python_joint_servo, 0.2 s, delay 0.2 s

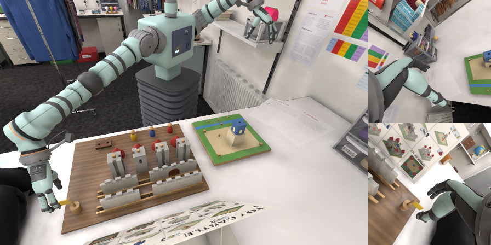R joints -4 71 41 44 88 -76 -4, 241 -834 1063, 0 0 -100, 82 -58 0, 49, tips 13 8 105, 18 70 106, 3 70 106. L joints 126 42 -86 92 121 -96 106, 468 -6 1354, 0 0 -100, -100 0 0, 81, tips 13 10 103, 18 -89 104, 3 -90 105. Torso joints 379. Base. Camera 666 -845 1567, -42 64 -65, 82 58 4
right.servo_j([-0.077, 1.241, 0.707, 0.761, 1.541, -1.323, -0.074])
right.gripper.move(0.049)
right.move_thumb(0.013, 0.008, 0.105)
right.move_index(0.018, 0.070, 0.106)
right.move_middle(0.003, 0.070, 0.106)
left.servo_j([2.193, 0.736, -1.506, 1.602, 2.108, -1.669, 1.851])
left.gripper.move(0.081)
left.move_thumb(0.013, 0.010, 0.103)
left.move_index(0.018, -0.089, 0.104)
left.move_middle(0.003, -0.090, 0.105)
torso.move(0.379)
base.move(0.000, 0.000, 0.000)

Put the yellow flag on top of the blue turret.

right.servo_j([-0.065, 1.232, 0.695, 0.748, 1.525, -1.299, -0.092])
right.gripper.move(0.050)
right.move_middle(0.004, 0.070, 0.106)
left.servo_j([2.193, 0.736, -1.506, 1.601, 2.109, -1.669, 1.851])
